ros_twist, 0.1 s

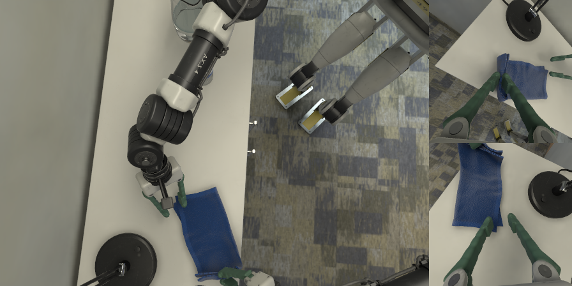R 862 -34 50, 26 51 -82, 96 -20 19, 37. L 872 194 64, 38 -44 -81, -39 -88 29, 4. Camera 741 -12 859, -9 -10 -99, -76 65 1

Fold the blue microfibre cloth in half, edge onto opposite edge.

right_twist: {linear: {x: -0.039, y: -0.061, z: 0.052}, angular: {x: 0.09, y: 0.38, z: -0.19}}
right_gripper: {position: 0.037}
left_twist: {linear: {x: 0.000, y: 0.000, z: 0.000}, angular: {x: 0.00, y: 0.00, z: 0.00}}
left_gripper: {position: 0.003}
